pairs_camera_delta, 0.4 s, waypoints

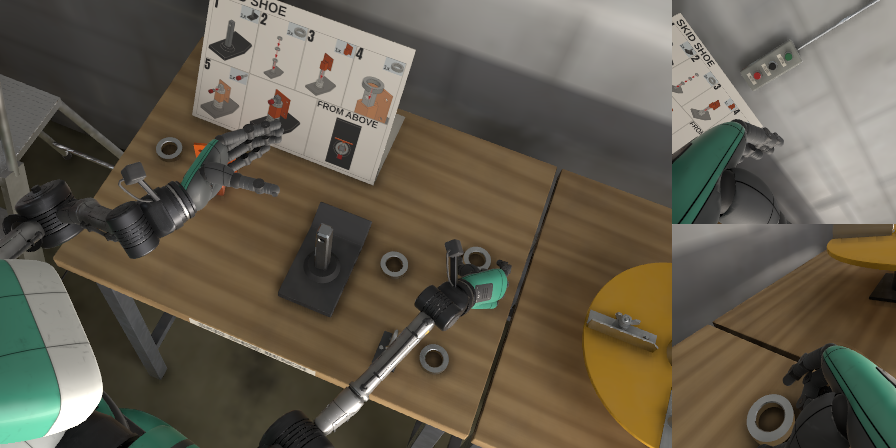R 280 76 1465, 1 -31 95, 100 7 2, 44, tips 15 6 125, 15 87 126, 6 43 74, -10 40 66, -21 39 60. L -92 -96 1094, 100 -5 -4, 2 82 -57, 96, tips 15 12 123, 21 -106 124, 4 -106 125, -13 -107 122, -28 -104 102. Base. Camera 1344, 5 -47 -88

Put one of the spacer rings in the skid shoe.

R: position x=-2 y=-3 z=+22 rotation rx=-0.4 ry=+0.3 rz=-0.1 grip=-27 thumb thumb_x=+0 thumb_y=+13 thumb_z=-1 index index_x=+0 index_y=-14 index_z=-1 middle middle_x=+0 middle_y=+0 middle_z=-1 ring ring_x=+0 ring_y=+0 ring_z=-1 little little_x=+0 little_y=+0 little_z=-1 | L: position x=+0 y=+0 z=+0 | base forward=+0 left=+0 turn_left=+0.0
